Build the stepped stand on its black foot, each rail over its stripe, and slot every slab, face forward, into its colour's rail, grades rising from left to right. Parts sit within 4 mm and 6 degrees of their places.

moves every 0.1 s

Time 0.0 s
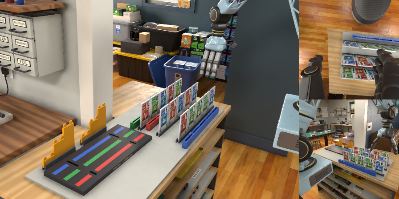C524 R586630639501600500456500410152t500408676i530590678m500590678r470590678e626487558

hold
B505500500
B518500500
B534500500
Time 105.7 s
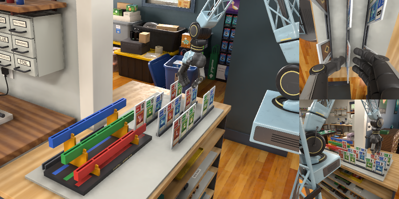C524 R557647628494600503414493550021t500476676i530521678m500521678r470522678e603488565

R500523501t500502500i500498500m500497500r500499500
R499536501t500505500i500495500m500496500r500496500
R499541501
R500536500t500501499i500499499r500500501
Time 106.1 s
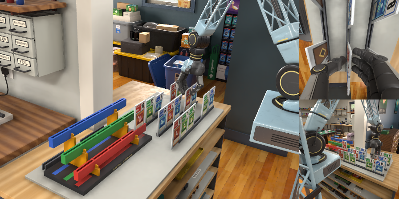C524 R557661628494600503414493550015t500480676i530518678m500518678r470519678e597494574

R500525500t500506498i500497499m500495499r500497500
R501512500t500501500i500498500m500498500r500499500
Rt500503501i500496501m500495500r500495500
Rt500503501i500496501m500495500r500495500
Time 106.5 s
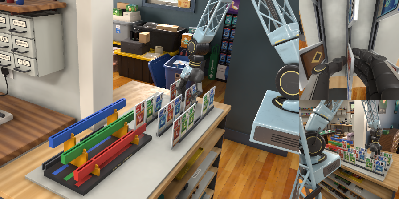C524 R557668628494600503414493550009t500482675i530515678m500514678r470517678e594498578

Rt500504501i500495500m500495500r500495500
Rt500505500i500494500m500494500r500494500
Rt500500499i500494500m500499500r500495500
Rt500499499i500499499r500494499
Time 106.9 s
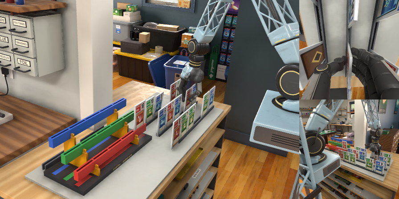C524 R557667628494600503414493550003t500484677i530510679m500510679r470511679e594498578

Rt500513495i500495497m500493497r500495498
Rt500525488i500490494m500487494r500491495
Rt500533482i500485493m500483492r500487493
Rt500531483r500485493
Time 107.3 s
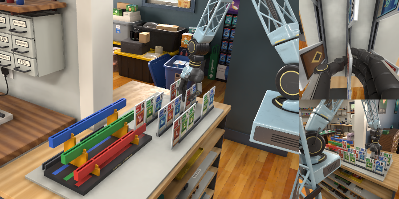C524 R557668628494600503414493550000t500486675i530509678m500509678r470510678e594498578

Rt500530484m500482492
Rt500529484i500484493
hold
R500498499
R500488499
R500475499
